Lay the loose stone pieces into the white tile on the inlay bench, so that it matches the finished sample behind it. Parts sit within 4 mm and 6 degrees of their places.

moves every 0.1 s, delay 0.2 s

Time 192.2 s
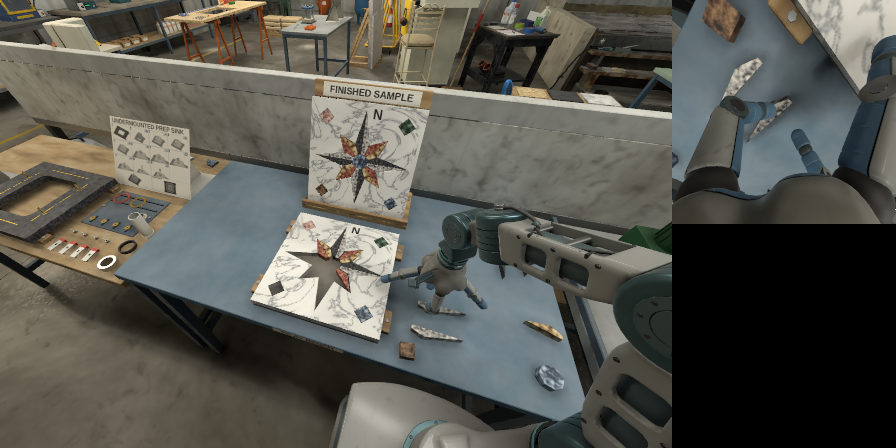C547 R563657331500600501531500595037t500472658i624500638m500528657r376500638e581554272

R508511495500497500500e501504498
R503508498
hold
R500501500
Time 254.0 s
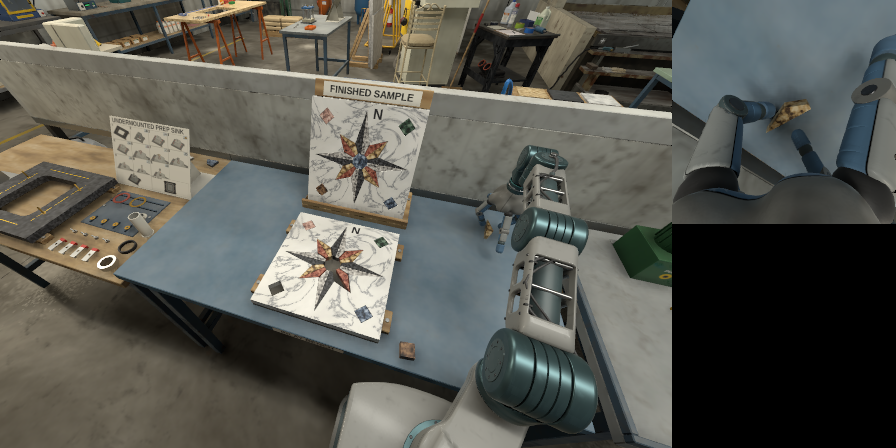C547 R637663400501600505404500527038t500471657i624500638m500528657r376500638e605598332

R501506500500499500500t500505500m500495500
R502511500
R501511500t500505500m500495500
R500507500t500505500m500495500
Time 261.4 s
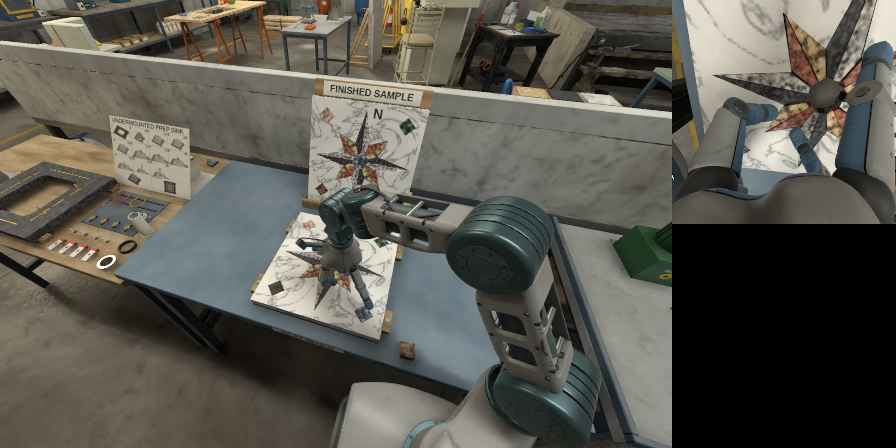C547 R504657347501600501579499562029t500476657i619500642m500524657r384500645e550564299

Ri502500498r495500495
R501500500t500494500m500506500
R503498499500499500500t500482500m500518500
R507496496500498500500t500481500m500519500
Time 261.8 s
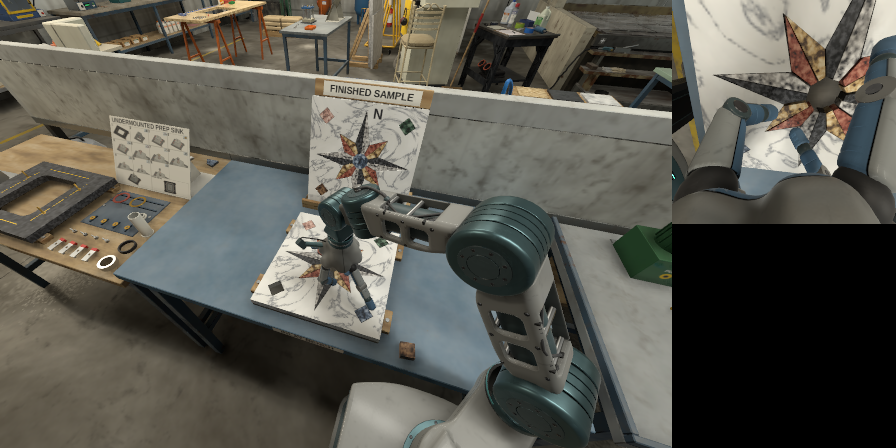C547 R504657347501600501579499562029t500476657i623500639m500524657r377500639e550564299

R516495492500496500500m500514500
R525496488500494500500
R534497483499492500500
R541498480499490500500
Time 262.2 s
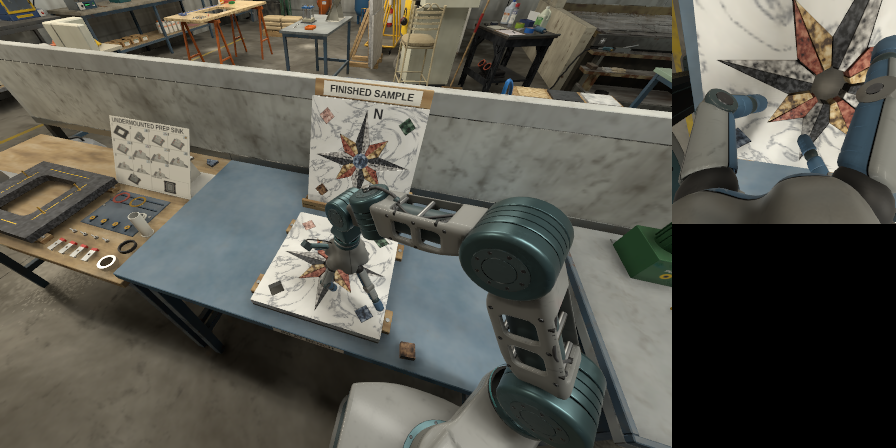C547 R509656344501600501576499565067t500457657i624500638m500543658r376500638e553562297

R545499478500489500500
R547500476500489500500
R548500476499489499500
R548500476499488499500
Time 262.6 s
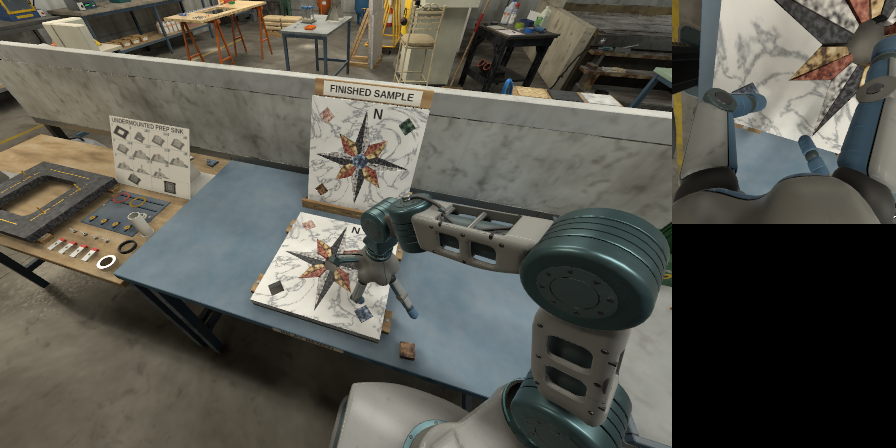C547 R524655336500600501567499575069t500456657i624500638m500544658r376500638e565557286

R547500477499488500500
R547499476499488500500
R547499477499489499500
R548500477499489499500
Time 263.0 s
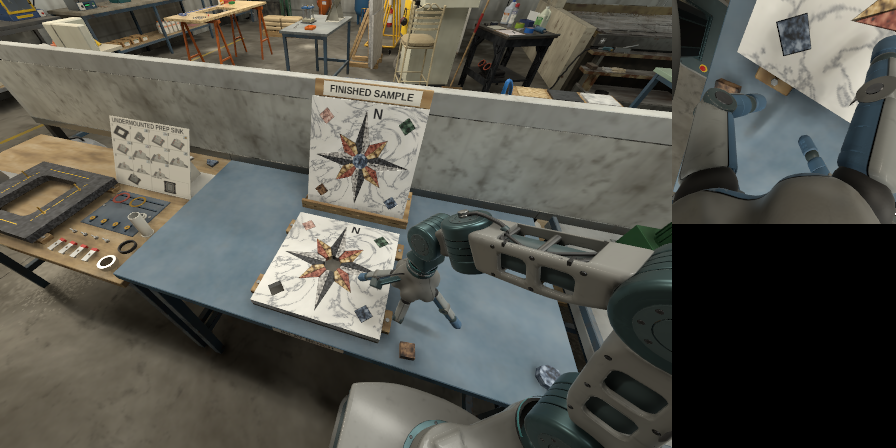C547 R547655324500600501550499587069t500456657i624500638m500544658r376500638e577552273

R548500477499489499500
R548500477500489499500
R547500477500489499500
R547500476499488500500
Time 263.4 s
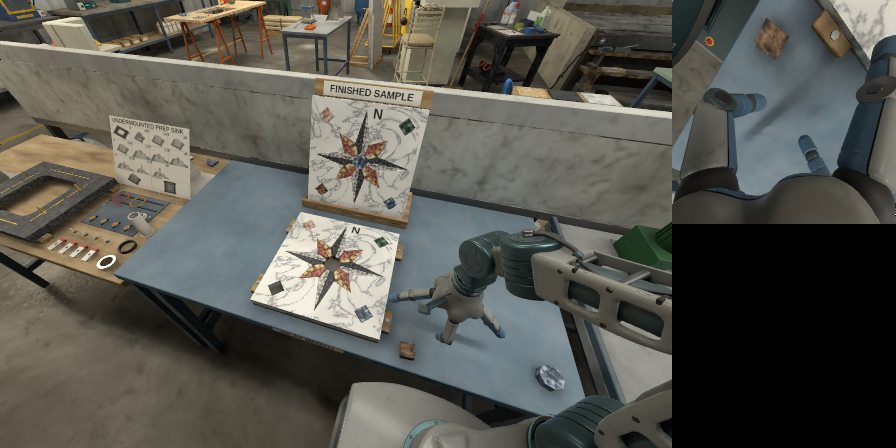C547 R568655314500600501534499594069t500456657i624500638m500544658r376500638e585550258

R548500476499488500500
R548500477499489499500
R547500477499489499500
R547500477500488499500
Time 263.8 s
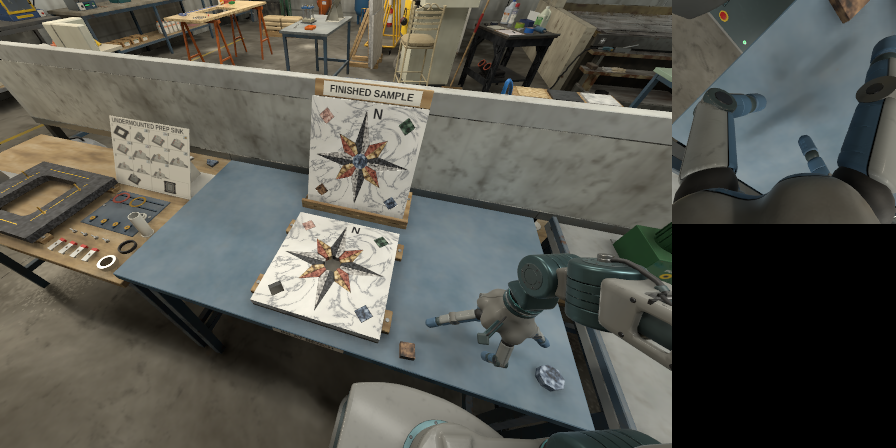C547 R589655303499600501517500599069t500456657i624500638m500544658r376500638e588550244

R547502477500488499500
R545504478499489499500
R540506481499490499500
R533509484500492499500
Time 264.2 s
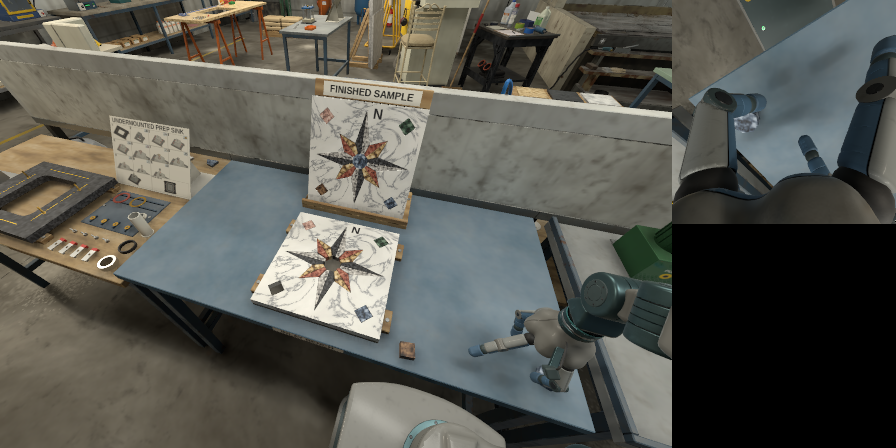C547 R609656292500600500500500600069t500456657i624500638m500544658r376500638e588550237

R525511489500494499500
R517513493500496499500
R509512496500498499500
R504508498
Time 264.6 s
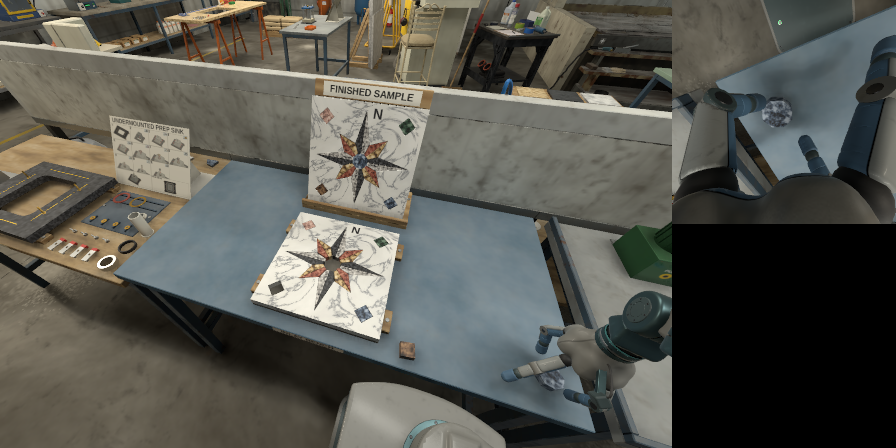C547 R622660286500600500488500599069t500456657i624500638m500544658r376500638e590550238

R501504500
hold
hold
hold
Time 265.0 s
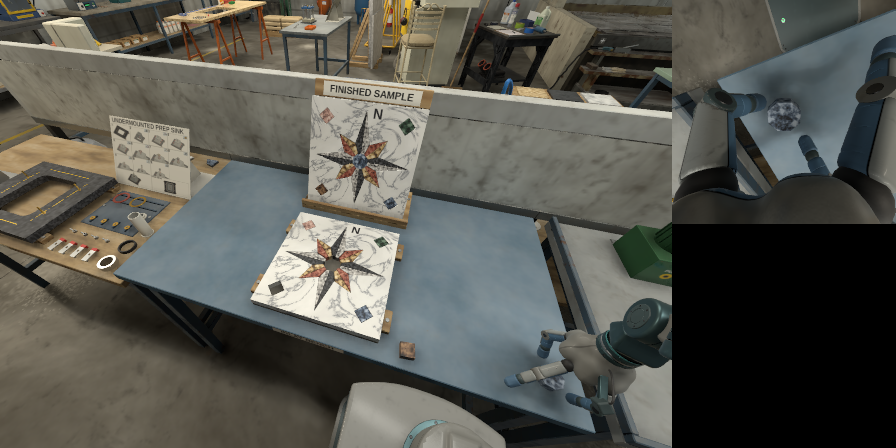C547 R624663285500600500487500599069t500456657i624500638m500544658r376500638e592550241

R500505499t500505500m500494500e504503500
R500511499
R499510499
R500507501t500505500m500494500
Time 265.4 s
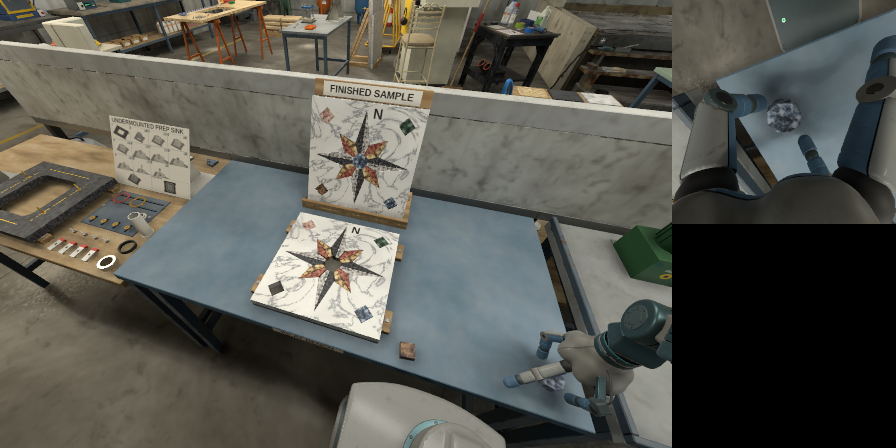C547 R624665285500600500487500599064t500458657i624500638m500542658r376500638e593551241

Rm500495500
R500501500t500505500m500494500
Rt500505500m500494500
Rt500505500m500494500
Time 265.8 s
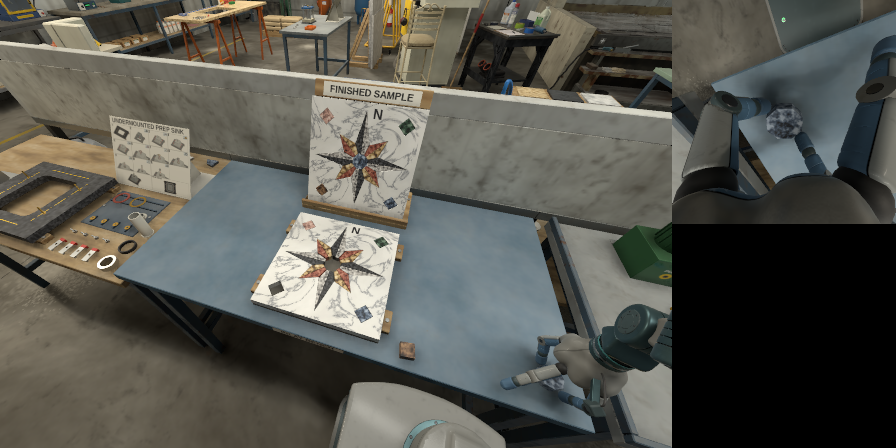C547 R624667285500600500487500599052t500464657i624500638m500535658r376500638e594552242

Rt500502500m500498500
Rt500503499i499500501m500494498r501500500
R500499500t500507497i495500505m500488495r504500503
R500497500t500510496i493500506m500483493r507500506
R500494500i493500506r507500505
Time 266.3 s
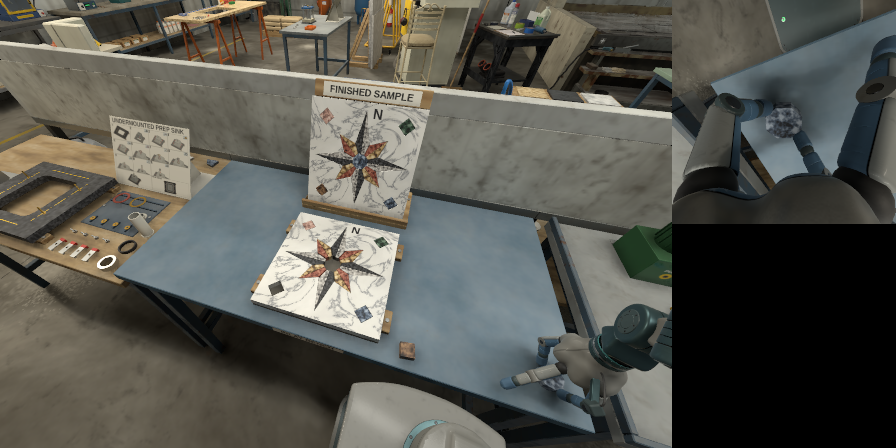C547 R624667285500600500487500599046t500467658i624500638m500532658r376500638e594552242

R500489500t500510496i493500505r507500505
R498480501t500510497i493500505r507500505
R493473504i493500505r507500505
R480474512500502500500i493500505r507500505
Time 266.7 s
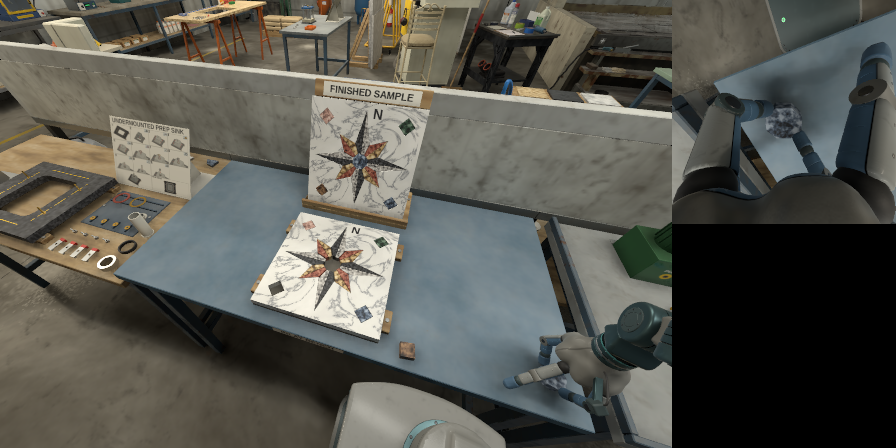C547 R624665285500600500487500599044t500468657i616500645m500531658r384500644e593551241

R466480521500504500500i493500505r507500505
R457489527499504500500i493500504m500483493r507500504
R453495529500504501500r508500504
R452499529500505501500i498500501r508500504
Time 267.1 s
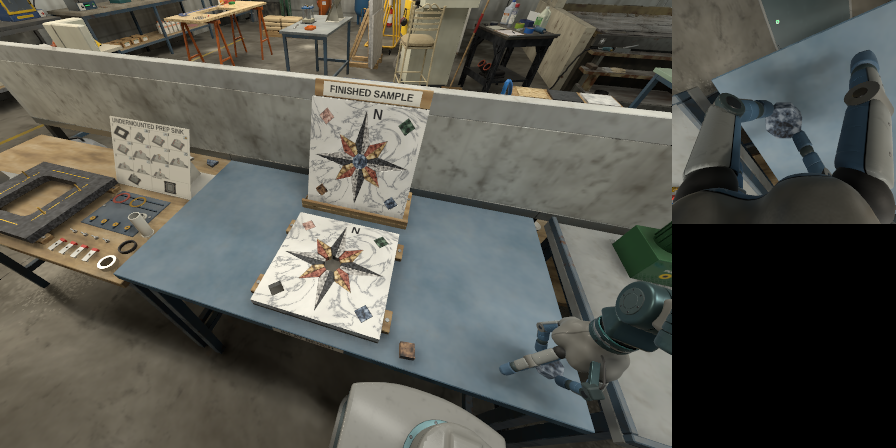C547 R615654290501600500490500600044t500468657i608500651m500531658r392500650e588550236

R452500528500505501500i497500502
R452500529500504501500i496500502r504500502
R452500529500504501500i497500501
R453500529500505501500
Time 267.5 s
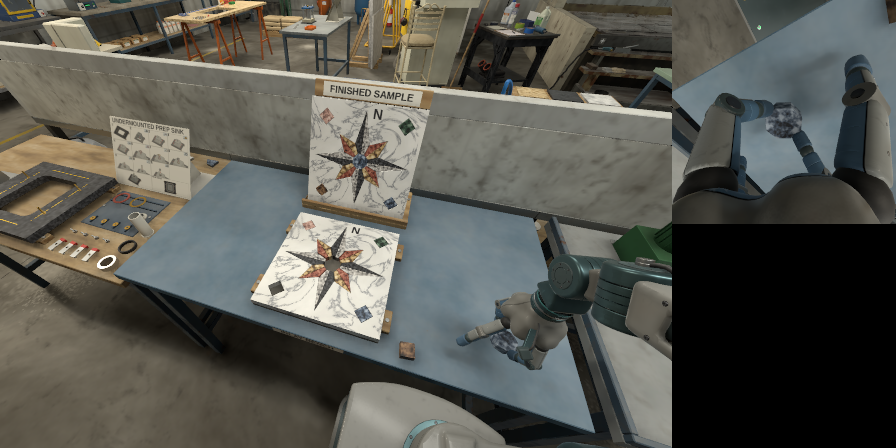C547 R595653303501600500498500600044t500468657i603500653m500531657r400500654e588550242

R453500529501505500500i498500501r501500501
R452499529501505500500
R452499528500505501500
R453500528500505501500e482507534
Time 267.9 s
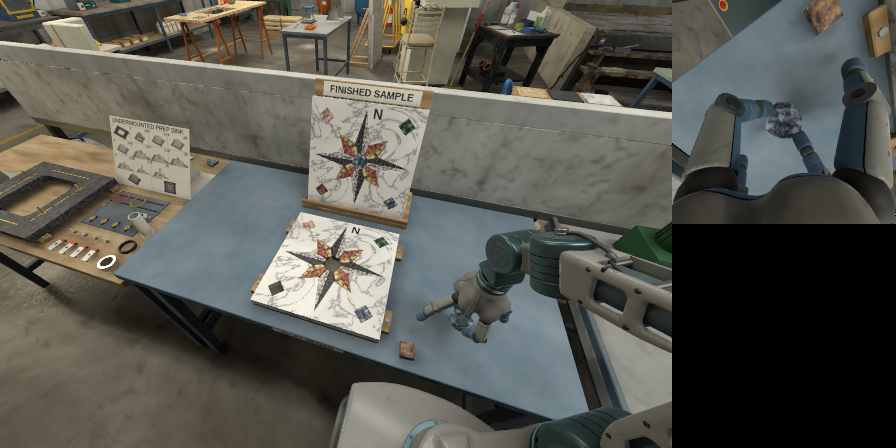C547 R574653316501600500505500600044t500468657i600500655m500531657r402500655e587550256

R453500529501504501500
R453500528501504501500
R453500529500505500500
R453500529500505500500
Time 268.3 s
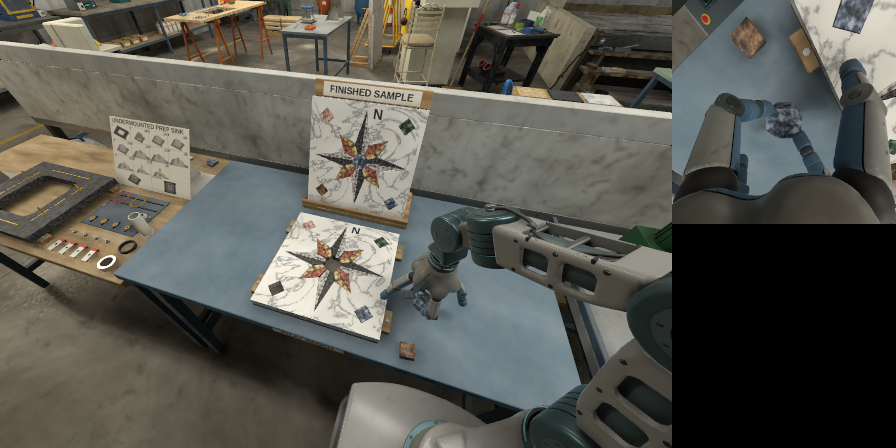C547 R554653329501600500512500599044t500468657i598500656m500531657r403500656e579553272

R453499528501505501500
R453499529501505501500
R453500529501504500500
R452501529501504500500
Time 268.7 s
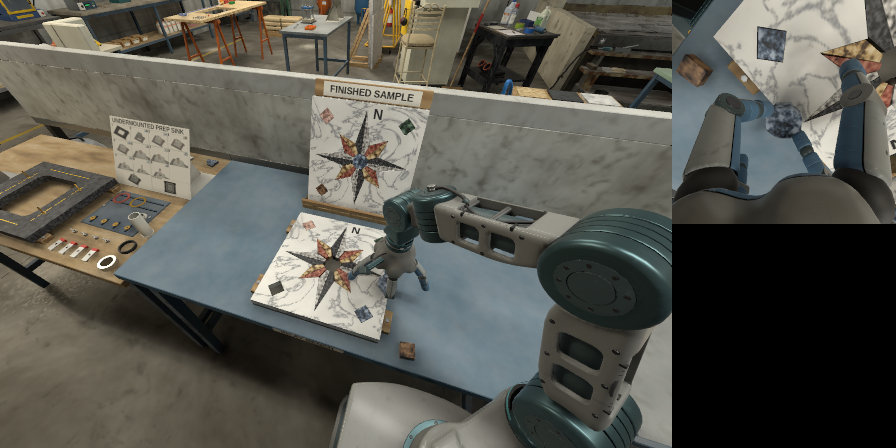C547 R533653341501600499520501598044t500468657i598500656m500531657r403500656e568556288

R454501527501505501500
R459503525501504501500e473518525
R465505522501503500500
R472507516501503500500
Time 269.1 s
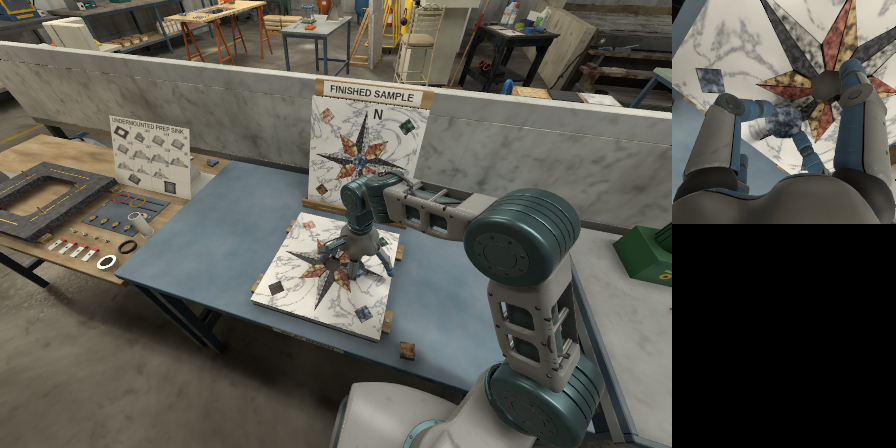C547 R513654354501600499527501596044t500468657i598500656m500531657r403500656e555562302

R479508512
R488507507
R495506504
R499503501500501501500
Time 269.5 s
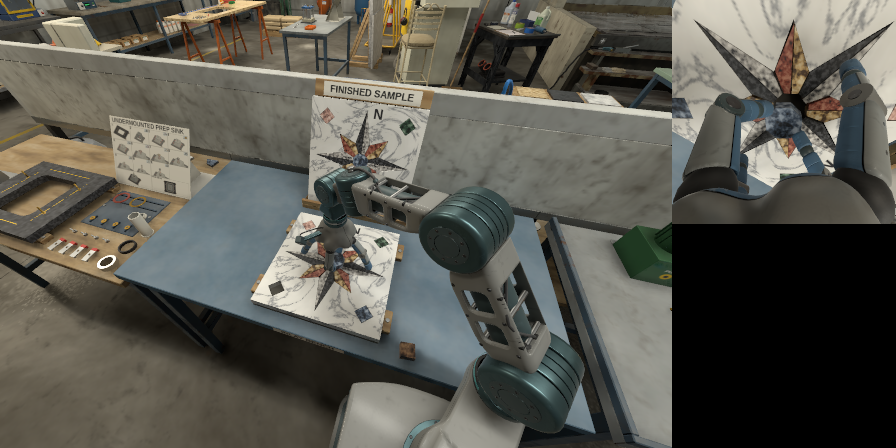C547 R500657362501600500531500595044t500468657i598500656m500531657r403500656e545569311

R500501500
hold
hold
R500500500
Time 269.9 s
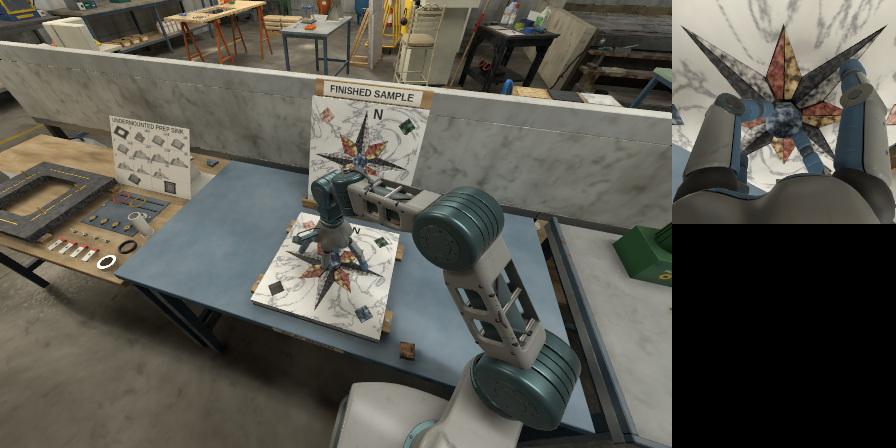C547 R499658363500600500532500595044t500468657i598500656m500531657r403500656e544570312

R500501500501500500500
R500503500
R500503500
R500503500
R500502500
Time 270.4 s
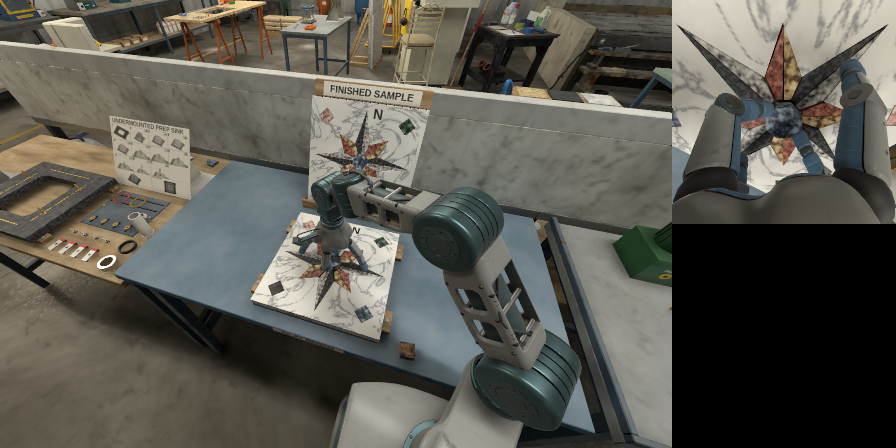C547 R499659363500600501532499595044t500468657i598500656m500531657r403500656e544570312

R500501500
R500501500
R500501500
R500502500
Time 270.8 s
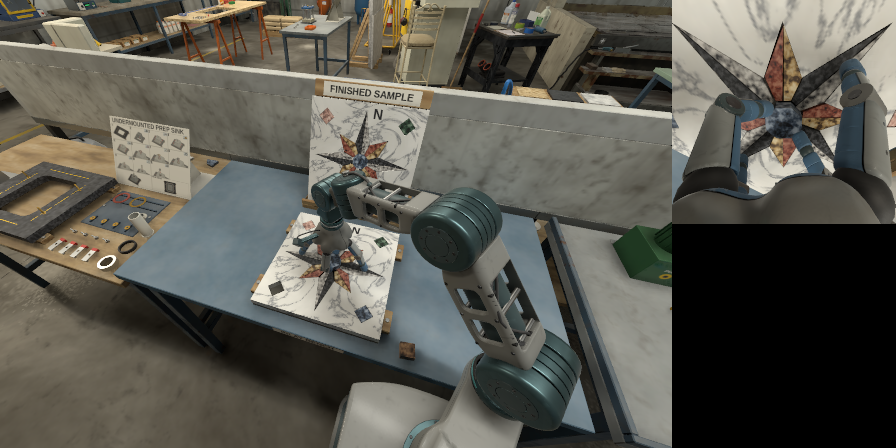C547 R498660363500600501532499595044t500468657i598500656m500531657r403500656e543570312

hold
hold
hold
Rt500505498m500492497
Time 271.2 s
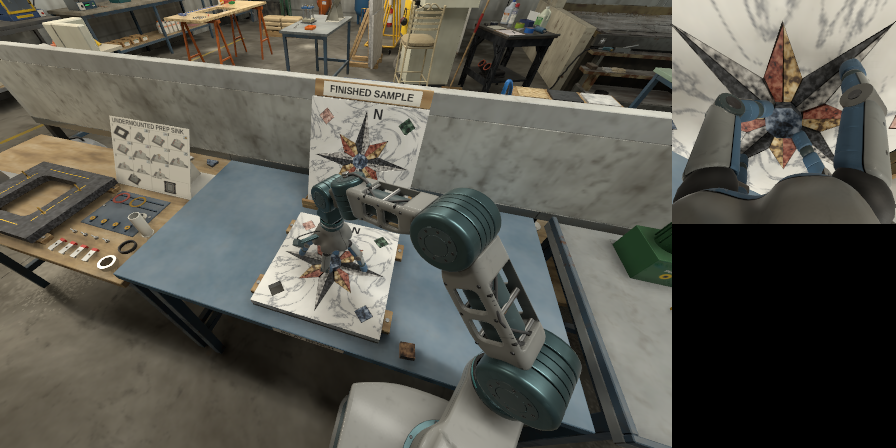C547 R498661363500600501532499595044t500468657i598500656m500531657r403500656e543571312

R500499500t500499500m500499500
R501498500t500498500m500502500
R501497500t500496500m500504500
R501494499m500504500
R502492497t500498500i510500495m500504500r490500495
R507490489i515500491r484500490
R515490480500499500500i518500488r480500487
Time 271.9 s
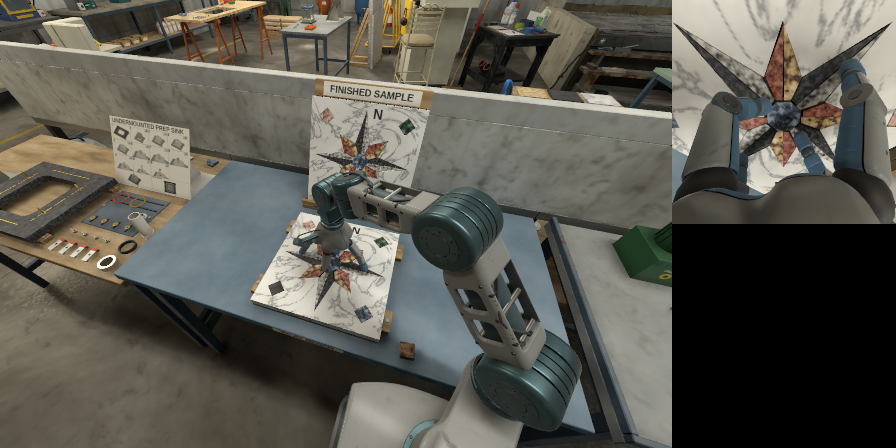C547 R499660363500600501532499595051t500464657i598500656m500534658r403500656e544570312

R523492470500498500500i513500490
R529495463500497500500i511500491r490500492
R531498459i508500494r492500494
R532499457499498499500
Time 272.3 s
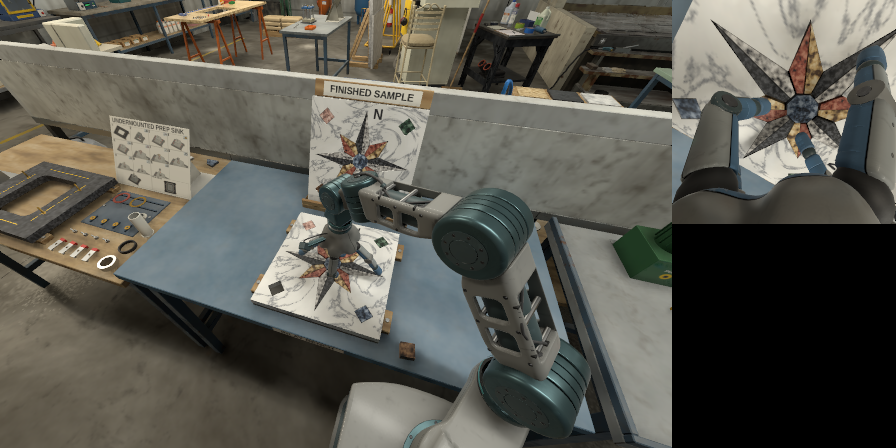C547 R505656355500600501530499595054t500464657i616500645m500537658r384500645e550565304

R533500457499497499500i503500497
R533500457499497500500r499500499
R533500456499497500500
R533500456499497499500
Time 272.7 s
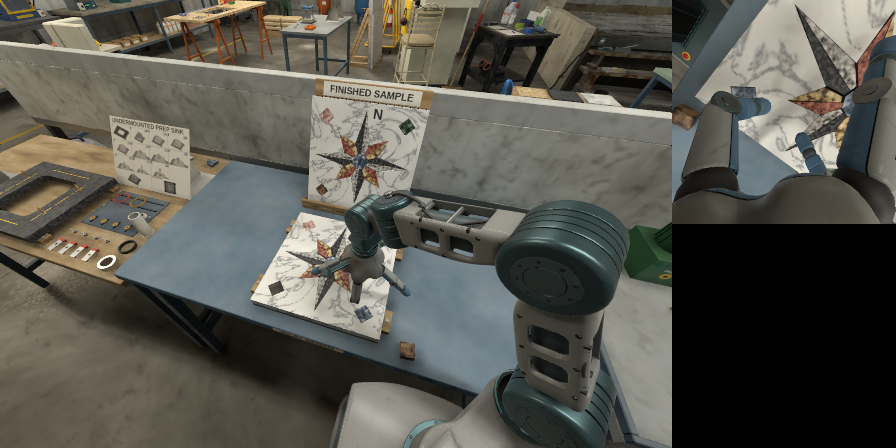C547 R518655336500600502526498596054t500464657i623500639m500537658r377500639e562557289

R532501458499498499500
R531503459499498500500
R528506463499498500500
R524509469499498500500e515498474
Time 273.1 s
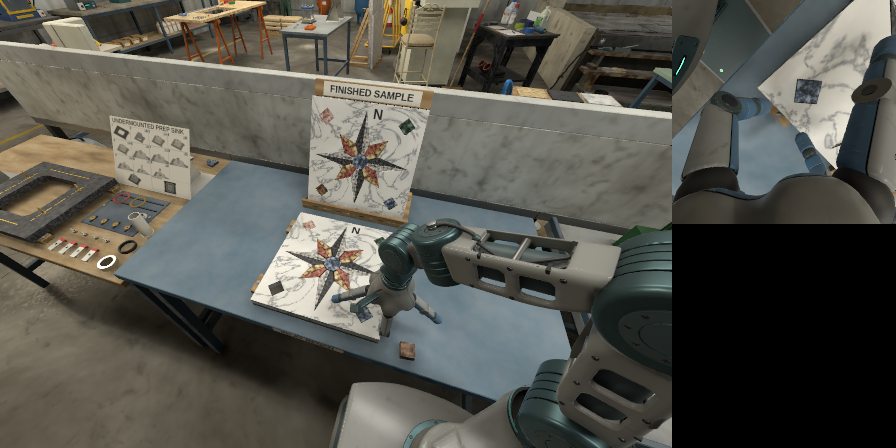C547 R532656317500600502522498597054t500464657i624500638m500537658r376500638e574552272

R517511477499498499500e507500482
R512512484
R507511492
R503509497499500500500
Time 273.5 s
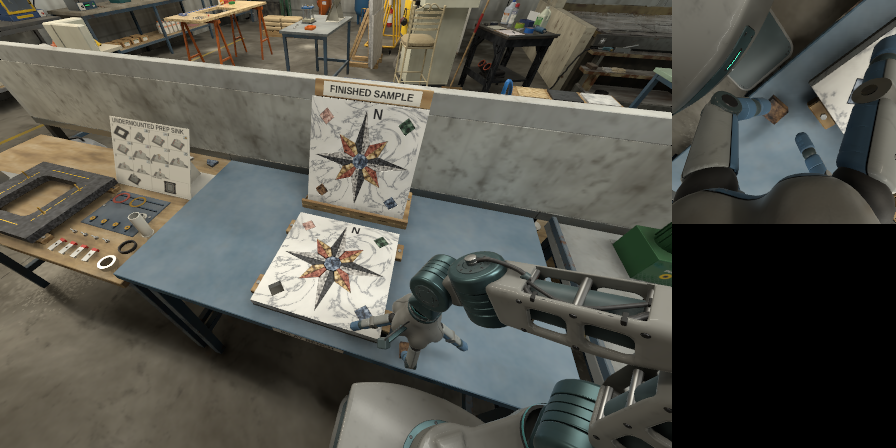C547 R542659303500600501519499598054t500464657i624500638m500537658r376500638e581550261

hold
hold
R500500500
hold
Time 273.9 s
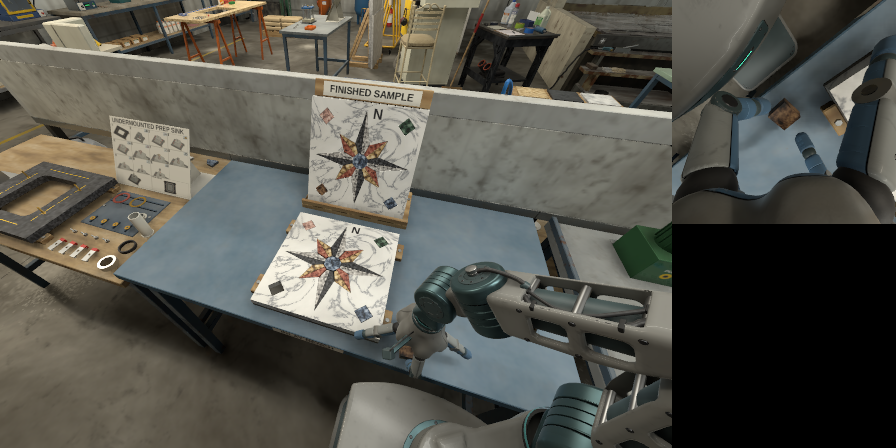C547 R544663301500600500519500598054t500464657i624500638m500537658r376500638e581550261

R500501500t500505500m500494500
R500506500
R500511500
R500511500t500505500m500494500
R500507500m500494500
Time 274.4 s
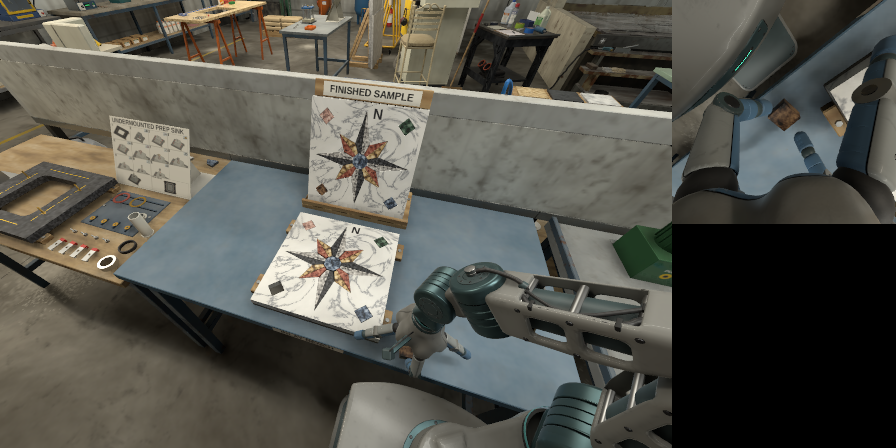C547 R544664301500600500519500598047t500467657i624500638m500533658r376500638e580551261

R500503500t500505500m500494500
Rt500505500m500494500
Rt500505500m500494500
Rt500501500m500498499
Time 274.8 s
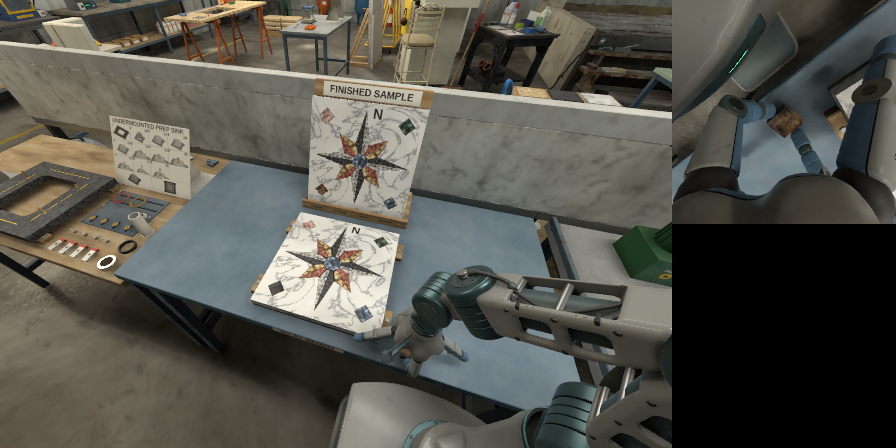C547 R544667301500600500519500598036t500472657i624500638m500527658r376500638e578551263

Rt500504498i499500501m500492496r501500501
Rt500507496i495500504m500486493r504500504
R500499500t500510495i493500506m500484492r507500506
R500497500i493500506m500485493r507500506
